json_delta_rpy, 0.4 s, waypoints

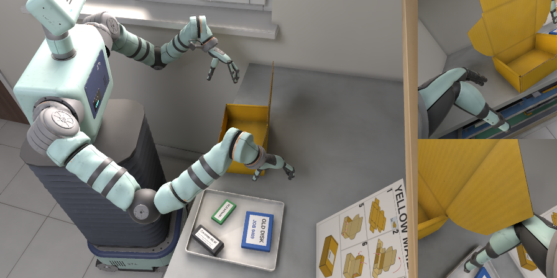R 630 -222 98, 0 0 -100, 99 14 0, 81, tips 12 -10 103, 18 89 104, 4 90 106. L 468 196 113, -8 -42 -90, -98 17 0, 81, tips 13 10 103, 18 -89 104, 4 -90 105. Base. Camera 568 -804 952, -12 64 -76, 99 7 -9

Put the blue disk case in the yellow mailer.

{"right": {"position": {"x": 0.2, "y": 0.1, "z": -0.2}, "thumb": {"thumb_x": -0.1, "thumb_y": 0.7, "thumb_z": 0.2}, "index": {"index_x": -0.3, "index_y": 0.3, "index_z": 0.0}, "middle": {"middle_x": 0.0, "middle_y": 0.2, "middle_z": 0.0}}, "left": {"position": {"x": -0.7, "y": -0.2, "z": -0.4}, "thumb": {"thumb_x": -0.7, "thumb_y": -0.4, "thumb_z": 0.2}, "index": {"index_x": -0.1, "index_y": 0.0, "index_z": 0.1}, "middle": {"middle_x": 0.0, "middle_y": 0.1, "middle_z": 0.0}}, "base": {"forward": 3.8, "left": 3.6, "turn_left": -2.1}}
